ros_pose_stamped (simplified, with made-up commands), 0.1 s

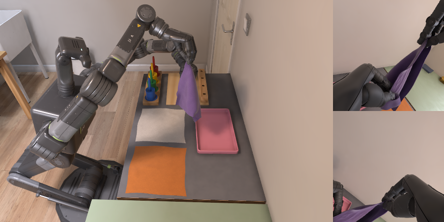R 595 67 438, 33 -27 -90, 94 7 33, 0, tips 16 45 124, 22 54 127, 5 50 126, -12 46 122, -28 49 109. L 573 107 301, -23 -87 -44, -97 26 0, 0, tips 15 -42 125, 24 -49 125, 6 -50 126, -10 -40 60, -21 -39 54. Base. Camera 633 -726 891, -12 73 -67, 99 14 -4
right_pose: {position: {x: 0.5954, y: 0.0672, z: 0.4382}, orientation: {x: 0.681, y: 0.699, z: 0.021, w: 0.219}}
right_gripper: {position: 0.0000}
right_thumb: {thumb_x: 0.0156, thumb_y: 0.0446, thumb_z: 0.1244}
right_index: {index_x: 0.0220, index_y: 0.0536, index_z: 0.1266}
right_middle: {middle_x: 0.0047, middle_y: 0.0499, middle_z: 0.1261}
right_ring: {ring_x: -0.0122, ring_y: 0.0463, ring_z: 0.1220}
right_little: {little_x: -0.0279, little_y: 0.0493, little_z: 0.1094}
left_pose: {position: {x: 0.5735, y: 0.1071, z: 0.3007}, orientation: {x: 0.517, y: -0.673, z: 0.321, w: 0.420}}
left_gripper: {position: 0.0000}
left_thumb: {thumb_x: 0.0145, thumb_y: -0.0416, thumb_z: 0.1251}
left_index: {index_x: 0.0243, index_y: -0.0487, index_z: 0.1252}
left_middle: {middle_x: 0.0058, middle_y: -0.0497, middle_z: 0.1259}
left_ring: {ring_x: -0.0096, ring_y: -0.0399, ring_z: 0.0598}
left_little: {little_x: -0.0209, little_y: -0.0394, little_z: 0.0544}
base: {forward: 0.0000, left: 0.0000, turn_left: 0.000}

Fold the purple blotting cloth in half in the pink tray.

right_pose: {position: {x: 0.5955, y: 0.0667, z: 0.4363}, orientation: {x: 0.679, y: 0.703, z: 0.032, w: 0.210}}
right_thumb: {thumb_x: 0.0192, thumb_y: 0.0768, thumb_z: 0.1069}
right_index: {index_x: 0.0190, index_y: 0.0318, index_z: 0.1166}
right_middle: {middle_x: 0.0054, middle_y: 0.0382, middle_z: 0.1198}
right_ring: {ring_x: -0.0122, ring_y: 0.0464, ring_z: 0.1220}
right_little: {little_x: -0.0278, little_y: 0.0493, little_z: 0.1094}
left_pose: {position: {x: 0.5747, y: 0.1149, z: 0.3000}, orientation: {x: 0.523, y: -0.680, z: 0.316, w: 0.406}}
left_thumb: {thumb_x: 0.0191, thumb_y: -0.0767, thumb_z: 0.1069}
left_index: {index_x: 0.0178, index_y: -0.0311, index_z: 0.1167}
left_middle: {middle_x: 0.0043, middle_y: -0.0326, middle_z: 0.1152}
left_ring: {ring_x: -0.0097, ring_y: -0.0401, ring_z: 0.0585}
left_little: {little_x: -0.0208, little_y: -0.0399, little_z: 0.0523}
base: {forward: 0.0001, left: 0.0000, turn_left: 0.000}
